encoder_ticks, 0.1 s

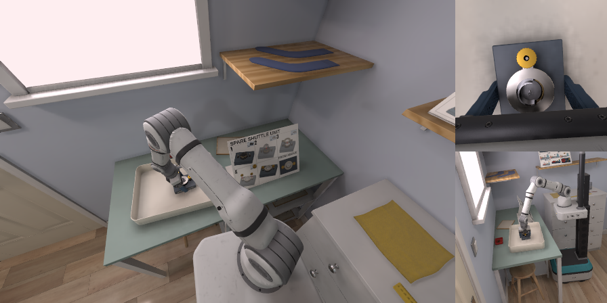R joints -35 58 95 -24 37 137, 530 260 21, 4 -27 -96, -99 -15 0, 90. Torso joints 598. Base. Head -14 48. Camera 0 131 828, 65 -16 -74, -24 -97 0
1652,2708,3128,1772,2467,3609,90,598,0,0,2048,1890,2594

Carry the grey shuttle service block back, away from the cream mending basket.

1652,2704,3131,1772,2468,3608,75,598,0,0,2048,1891,2593
